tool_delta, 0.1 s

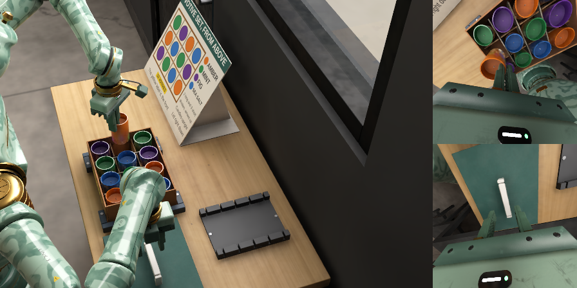R -130 1144 791, 1 100 0, 94 -1 33, 40. L -246 1094 1136, 0 100 -1, -43 -1 -90, 4. Base. Camera 1258, 1 71 70, 100 -2 0

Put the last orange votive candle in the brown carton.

R500500500 L499499510500500500496 B500500500
